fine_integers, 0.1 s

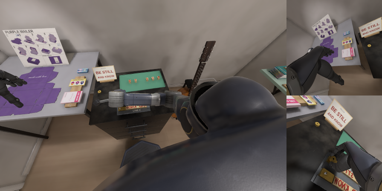R 457 -60 866, 0 0 -100, 96 -28 0, 16, tips 15 31 124, 24 63 126, 5 62 125, -10 43 56, -22 42 51. L 511 264 1141, 0 0 -100, -100 0 0, 96, tips 15 12 123, 21 -106 124, 4 -106 125, -13 -107 122, -28 -104 102. Base. Head -31 57. Camera 95 -35 1443, 47 -28 -84, -51 -86 0
45744,-6004,86582,-25147,-18783,-24,1605,1484,3148,12402,2381,6295,12558,546,6211,12537,-1037,4287,5614,-2202,4150,5094,51138,26428,114101,22199,-22195,-24,9600,1509,1202,12308,2107,-10567,12423,401,-10621,12530,-1251,-10689,12155,-2811,-10438,10221,0,0,0,-5337,9963

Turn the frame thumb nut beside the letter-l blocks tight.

45641,-5948,86637,-24856,-19165,-4,157,1683,4348,12052,2231,5595,12358,546,5512,12287,-1050,4317,5601,-2139,4077,5145,51110,26465,114109,22196,-22191,-11,9600,1509,1202,12308,2106,-10567,12423,401,-10621,12530,-1251,-10689,12155,-2811,-10438,10221,-2,28,1,-5333,9961
